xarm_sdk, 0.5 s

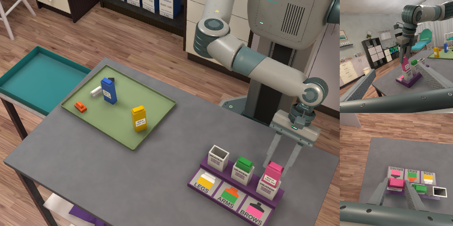R 652 221 190, 49 -3 -87, -6 -100 1, 47. L 488 422 248, 75 -65 -7, -66 -74 -12, 128. Base. Camera 1344 289 1243, -53 -33 -78, -53 85 -1
right.set_servo_cartesian([652.3, 221.3, 189.6, 179.6, -29.1, -3.2])
right.set_gripper_position(309)
left.set_servo_cartesian([487.7, 422.1, 248.3, -119.6, -81.9, -101.6])
left.set_gripper_position(850)
base.move(0.0, 0.0, 0.0)

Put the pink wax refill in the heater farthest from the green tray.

right.set_servo_cartesian([652.2, 221.4, 133.7, 179.6, -29.2, -3.2])
right.set_gripper_position(267)
left.set_servo_cartesian([488.0, 422.2, 248.1, -119.4, -81.8, -101.9])
base.move(0.0, -0.1, 0.0)
